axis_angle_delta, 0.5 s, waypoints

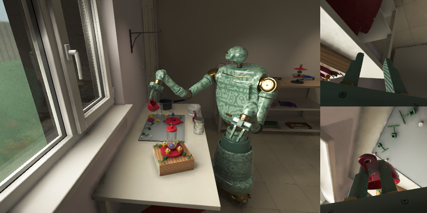R 667 -367 1056, 55 11 -82, -83 10 -55, 20. L 487 269 921, 57 -4 -82, -10 99 -11, 36. Base. Camera 1397 796 1525, -53 -76 -37, -81 58 -4

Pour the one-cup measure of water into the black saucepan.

right position: 0.0 0.0 0.0; rotation: 0.70 -0.72 0.01 0.1; gripper: 0.0
left position: 0.0 0.0 0.0
base: 6.1 5.6 0.5
